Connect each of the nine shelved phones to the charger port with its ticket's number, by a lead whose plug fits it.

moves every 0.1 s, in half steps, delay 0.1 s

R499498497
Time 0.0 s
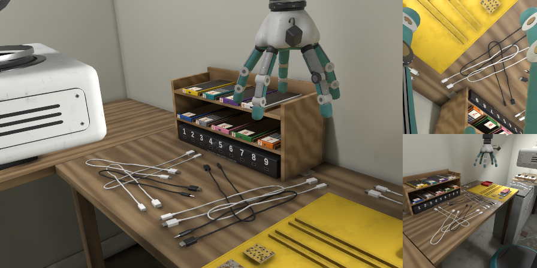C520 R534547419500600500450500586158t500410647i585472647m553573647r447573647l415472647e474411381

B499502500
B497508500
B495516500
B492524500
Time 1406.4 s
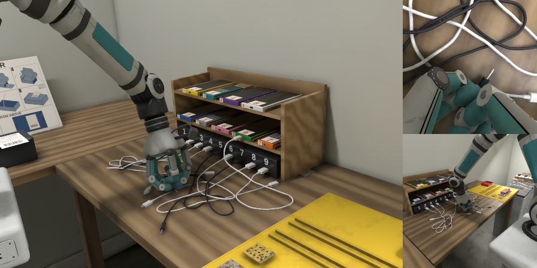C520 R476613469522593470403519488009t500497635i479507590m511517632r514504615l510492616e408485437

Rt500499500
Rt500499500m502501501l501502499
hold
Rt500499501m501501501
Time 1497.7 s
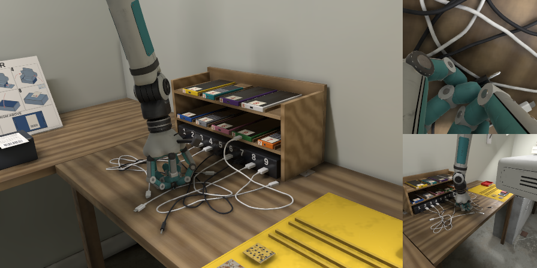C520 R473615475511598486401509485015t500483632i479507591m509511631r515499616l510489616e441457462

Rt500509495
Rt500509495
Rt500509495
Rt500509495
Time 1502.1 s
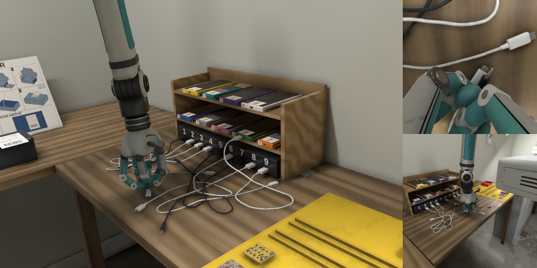C520 R460610467508599487407512534007t500498634i479507590m510514633r514503615l510493616e438449460

R501504503507504499500
R503508506510508499500
R503510504507506499500
R500506500504502500500
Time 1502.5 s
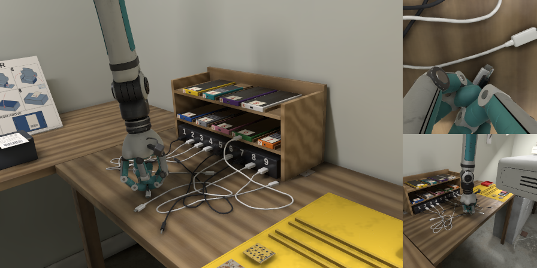C520 R461612468509599492408511538007t500498634i479508590m510515633r514503615l510493616e439450460

R499502497
hold
hold
Rr499494495
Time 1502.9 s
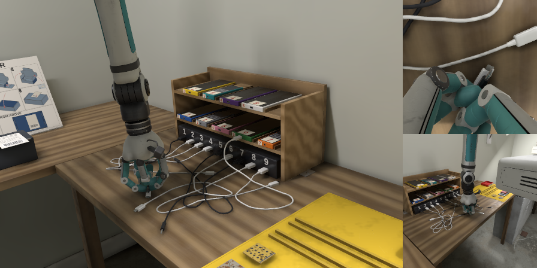C520 R461613468508599493408511538007t500498634i479508590m510515633r514503615l510493616e439451459

hold
Ri501499503
Rr499494495
hold
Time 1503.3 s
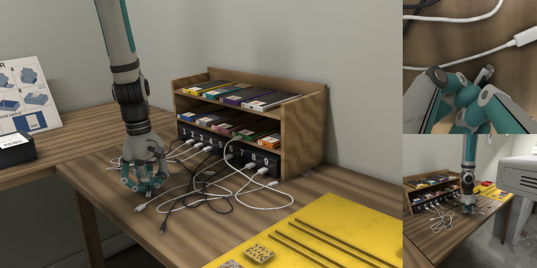C520 R461613468508599493408511538007t500498634i479508590m510515633r514503615l510493615e439451459

hold
hold
Ri500499502m499498499r500498499l501502499
hold
hold
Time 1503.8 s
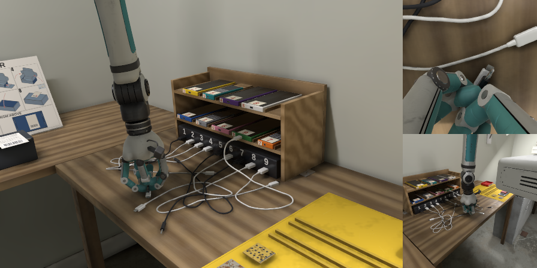C520 R461613468508599493408511538007t500498634i479507590m510515633r514504615l510493616e439451459

Rr500498499
hold
Rm499499499
hold
hold
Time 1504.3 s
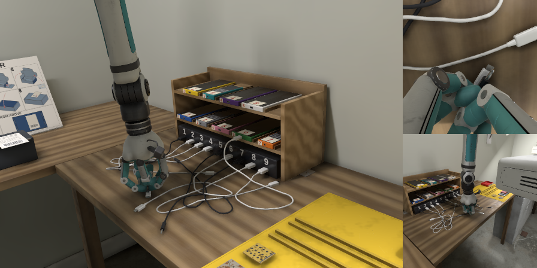C520 R461613468508599493408511538007t500499634i479507590m510515633r515504615l510493616e439451459

hold
Rt500499501m500501500r500498499
hold
Rt500499501m501500500
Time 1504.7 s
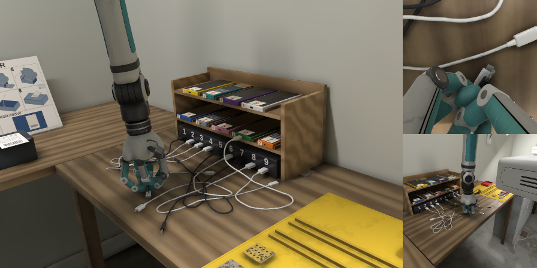C520 R461613468508599493408511538009t500497635i479507590m510516633r515504615l510493616e439451459

Rt500499500m502501501
Rt500499500
Rt500499500l501502499
Rt500499500m501501501
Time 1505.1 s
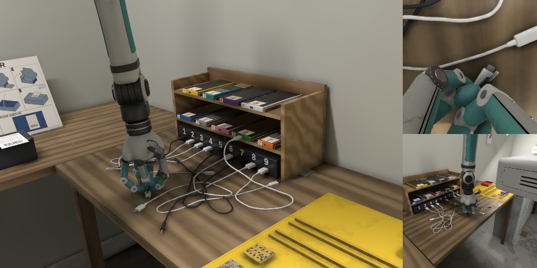C520 R461613468508599493408511538011t500495636i479507591m512517633r515504615l510492616e439451459

Rm501501501
Rm501501501
Rt500499501m501501501
Rm501501501
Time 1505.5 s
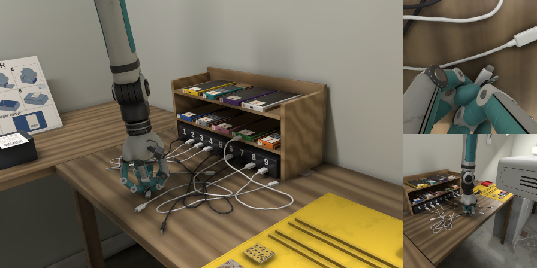C520 R461613468508599493408511538013t500494636i479507591m513518634r515504615l510492617e439451459

Rm501501501
Rt500499501m501501501
Rm501501501
Rm501501501
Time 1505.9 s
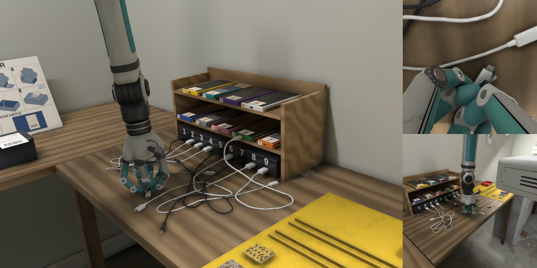C520 R461613468508599493408511538014t500493637i479507591m513519635r515504615l510492617e439451459

Rt500493502i501500502m504505506r498490492l505509490
R498492499t500483503m504505506r496485486l507513483
R498484499t500483502m504505505r496485485
R501478503494498499500t500483501m504506505l507512483
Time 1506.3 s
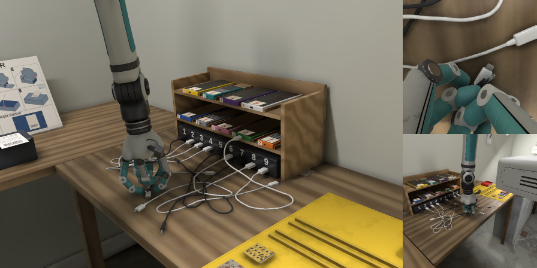C520 R461611469508599493408511538027t500479640i479507590m517524641r515503614l510493616e439449459

R499476506486498504500t500482501m504505505
R496482511480498507500t500485501m503505505
R494490515474496510500t500491500m502503502l507512483
R496494516469496510500
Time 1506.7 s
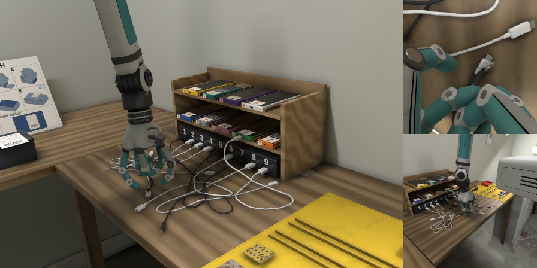C520 R460607471504598478407512534044t500461641i479507590m521530647r515503614l510493616e435449463

R496494516467496509500
R496492516467494509500
R494494515468494508500
R496496511474494506500t500499501
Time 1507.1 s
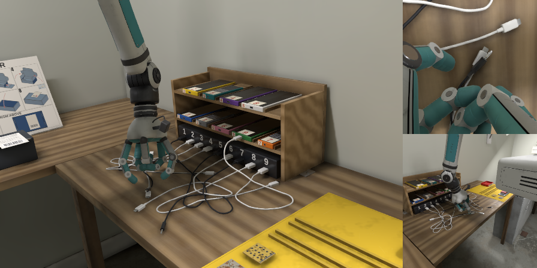C520 R459606474500591458405513528045t500460641i479507590m522530646r515503614l510493615e433455469

R498496508481496505500
R498496503489498503500t500499501
Rt500499501
Rt500498501
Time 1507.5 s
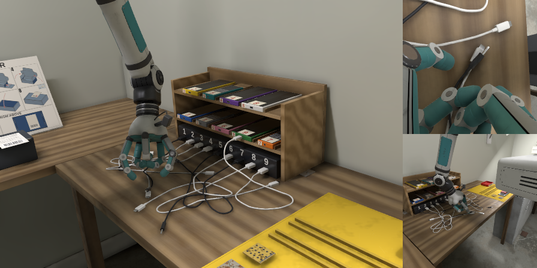C520 R459606476498585447404513524046t500459642i479507590m522530646r515503614l510493615e431461474

Rt500498501
Rt500506501m496495500
Rt500521501m494492502
Rt500520501m494491501
Rt500512502m493490500
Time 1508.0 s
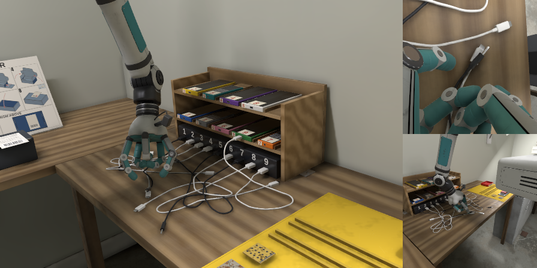C520 R459606475498585447404513524035t500470644i479507590m518525648r515503614l510493615e431461474

Rt500502502
hold
Rm498498499
hold
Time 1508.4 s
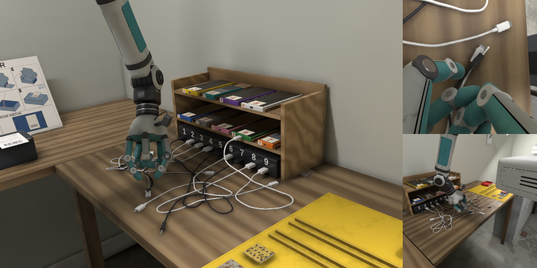C520 R459606475498585447404513524024t500476646i479507590m512517647r515503614l510493615e431461474

Rt500501500
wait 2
R504506493495512502500t500501499r499496496l502504496
R508516486489524503500
R510522483486526504500
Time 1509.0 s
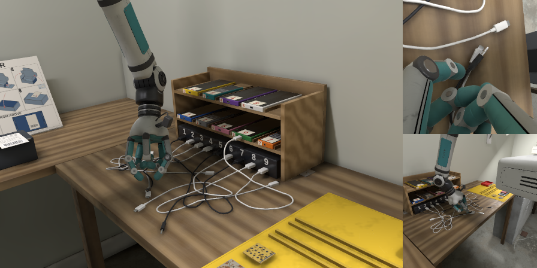C520 R459607474493582444406514532023t500478645i479507590m512517647r515503614l510493616e434465474

R507518483486524504500t500501499r499496496l502504496
R503510490492516502500
R500502496t500501499
Rt500501499
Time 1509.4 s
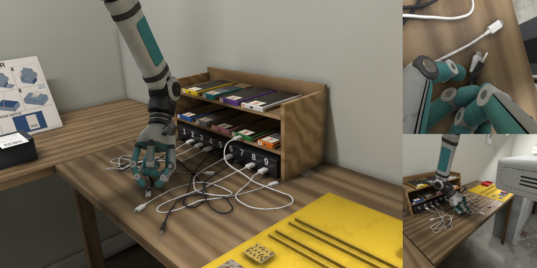C520 R460610472484578440411514542022t500479644i479507590m512517647r515504614l510493616e437472473

Rt500501499
Rt500502501m499498500
hold
Rt500502501m499498500
Rt500503500m499498500
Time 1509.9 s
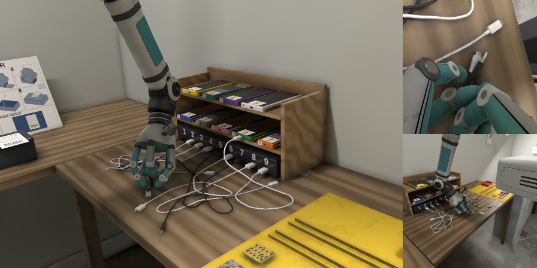C520 R460610472484578440410514542019t500481645i479507590m511515647r515504614l510493616e437471473

Rt500504500m499498500
Rt500505499m499498500
Rt500506499m498498500
Rt500506498
Rm498498500
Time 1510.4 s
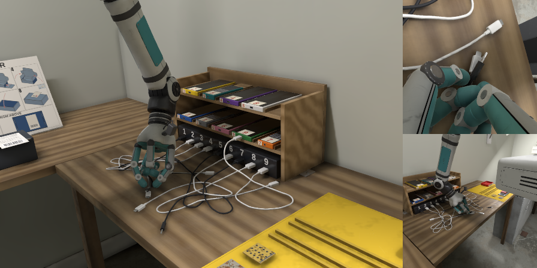C520 R460610472484578440410514542013t500488644i479507590m509513647r515504614l510493616e437471473

Rm499498500
Rm499498500
Rm499498500
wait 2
R498500499503496502500
